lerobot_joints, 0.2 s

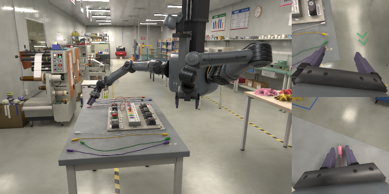R joints 9 92 -74 43 17 45 -74, 296 -881 857, 61 -3 -79, -5 -100 0, 32. L joints 129 52 -116 127 -68 50 -157, 307 182 1068, -41 -29 -87, -57 82 0, 94. Torso joints 377. Base. Camera 1284 850 1408, -68 -69 -24, -71 70 1
{"right_j1.pos": 9.5, "right_j2.pos": 92.1, "right_j3.pos": -73.8, "right_j4.pos": 43.5, "right_j5.pos": 17.4, "right_j6.pos": 45.1, "right_j7.pos": -74.3, "right_grip.pos": 34, "left_j1.pos": 128.7, "left_j2.pos": 52.4, "left_j3.pos": -116.3, "left_j4.pos": 127.2, "left_j5.pos": -68.4, "left_j6.pos": 49.7, "left_j7.pos": -156.5, "left_grip.pos": 100, "t1.pos": 376.8, "forward.pos": 0.0, "left.pos": 0.0, "turn_left.pos": 0.0}

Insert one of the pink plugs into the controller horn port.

{"right_j1.pos": 9.1, "right_j2.pos": 93.0, "right_j3.pos": -74.5, "right_j4.pos": 46.2, "right_j5.pos": 18.0, "right_j6.pos": 42.1, "right_j7.pos": -72.7, "right_grip.pos": 34, "left_j1.pos": 128.8, "left_j2.pos": 52.4, "left_j3.pos": -116.3, "left_j4.pos": 127.2, "left_j5.pos": -68.4, "left_j6.pos": 49.7, "left_j7.pos": -156.5, "left_grip.pos": 100, "t1.pos": 376.7, "forward.pos": 0.0, "left.pos": 0.0, "turn_left.pos": 0.0}
